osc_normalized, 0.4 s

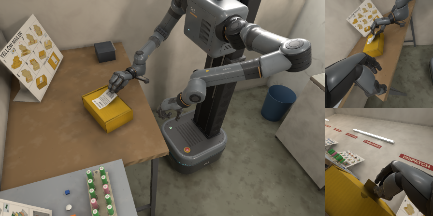R 599 -21 909, 81 31 -50, 43 26 86, 5, tips 17 35 122, 24 57 123, 6 56 123, -14 43 57. L 445 281 938, -5 4 -100, -65 76 7, 45, tips 17 -16 123, 26 -77 124, 6 -77 124, -13 -40 66. Base. Camera 866 867 1743, -37 -58 -72, -87 49 5

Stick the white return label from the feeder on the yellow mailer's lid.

[-0.001, 0.000, 0.003, 0.000, 0.000, 0.000, 0.91, 0.000, 0.000, 0.000, 0.000, 0.000, 0.000, 0.000, 0.000, 0.000, 0.000, 0.000, 0.000, 0.059, -0.043, -0.001, 0.000, 0.000, 0.000, 0.13, 0.000, -0.019, 0.000, 0.000, 0.016, 0.000, 0.000, 0.016, 0.000, 0.000, 0.000, 0.000, 0.000, 0.000, 0.000]
